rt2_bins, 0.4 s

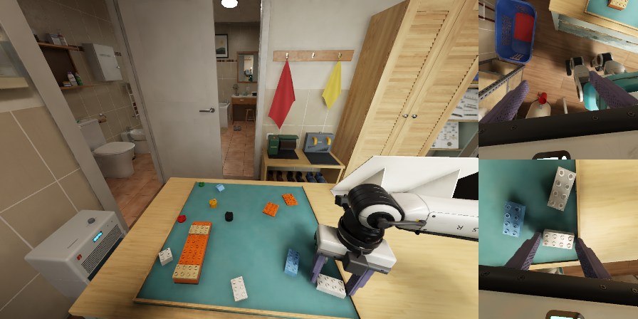R 272 -320 37, 0 0 -100, -62 -79 0, 74. L 232 292 324, 0 0 -100, 0 -100 0, 128. Base. Head -20 29. Camera 156 -31 501, 83 -29 -48, -34 -94 0

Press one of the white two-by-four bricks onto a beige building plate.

0 128 128 122 128 128 128 156 128 128 128 128 128 128 0 128 128 128 128 128
